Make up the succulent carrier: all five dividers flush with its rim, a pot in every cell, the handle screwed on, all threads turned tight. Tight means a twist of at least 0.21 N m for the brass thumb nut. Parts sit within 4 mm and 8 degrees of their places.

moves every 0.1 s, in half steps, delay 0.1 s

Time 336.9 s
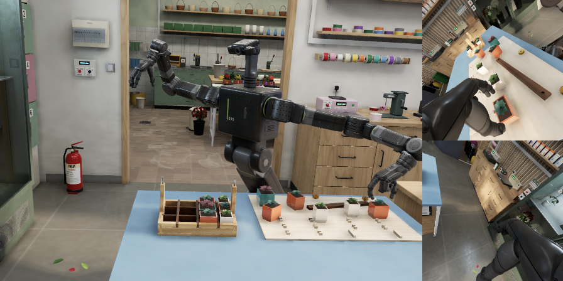C514 R417560750500600500429500429096t515488623i521606624m504606625r487607622l472604602e447568819 L675638598500600500599500511069t515495625i524412626m506412626r490460566l478461560e666584664

L496530497
L496538497
L498534500t500499500i500501500m500503500
L498526500t500497500i500503500m500505500
L498516500t500496500m500505500
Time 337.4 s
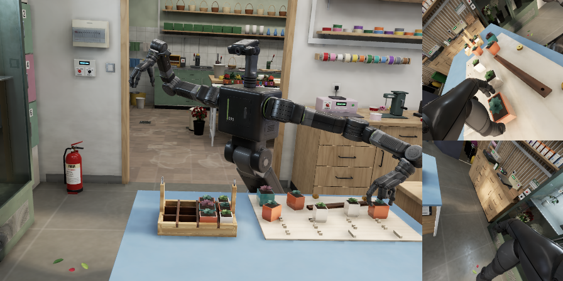C514 R417560749500600500429500429096t515488623i521606624m504606625r487607622l472604602e447568819 L675646598500600500599500511067t515495625i524412626m506413626r490460566l478461560e665586662

Li500503500m500505500
L498500500t500497500i500503500m500505500
Lt500497500i500503500m500505500
Lt500497500i500504500m500499500
Lt500501500i500504500
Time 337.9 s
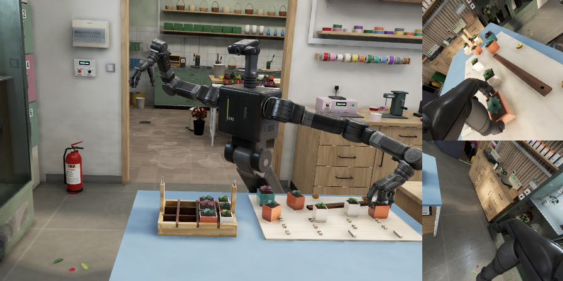C514 R417560750500600500429500429096t515488623i521606624m504606625r487607622l472604602e447568819 L675647597500600500599500511058t515491625i524417626m506419626r490460566l478461560e665587662

Li500504500
Lt500498500i500501500m500503500
Lt500492500i499502500m500506499r500500498l501499498
Lt501491500r500500497
L498486500l501499497
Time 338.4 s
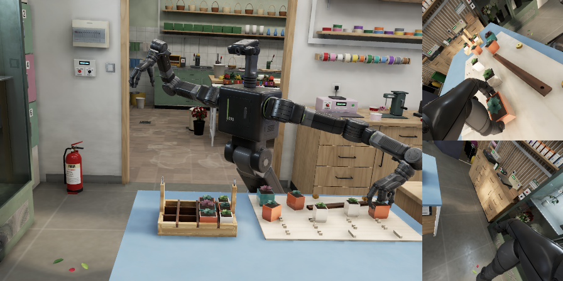C514 R417560750500600500429500429096t515488623i521606624m504606625r487607622l472604602e447568819 L675647597500600500599500511057t515491625i524419626m506419626r490460565l479461559e665587662

L498466500i500503499r500500497
L496438499t500493499r500500497l500500498
L496412499l500500498
L496406499r500500497l500500498
L496418499
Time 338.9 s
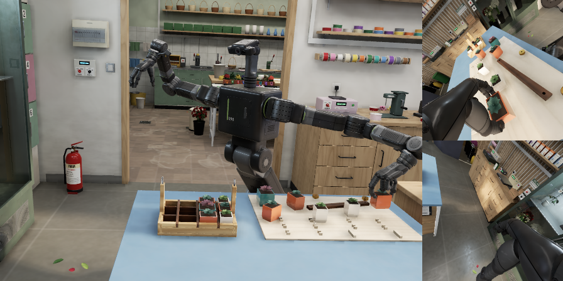C514 R417560749500600500429500429096t515488623i521606624m504606625r487607622l472604602e447568819 L675634597500600500599500511056t515491624i524419625m506419625r490460561l479460555e666583664

L496444499r500499498l500499498
L498472500
hold
Lr500499499l500499499
hold
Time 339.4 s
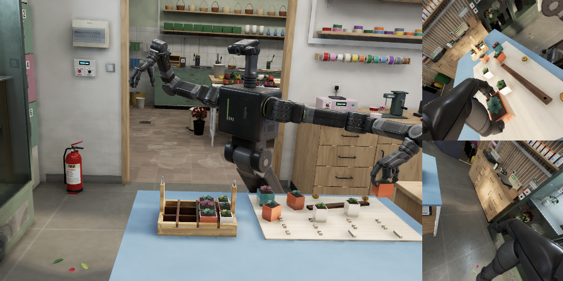C514 R417560749500600500429500429096t515488623i521606624m504606625r487607622l472604602e447568819 L675625598500600500599500511056t515491624i524419625m506419625r490459558l478459553e666579664

hold
B504495503
B510488509
B518479515
L488492500500500498500 B525471521
B531463525
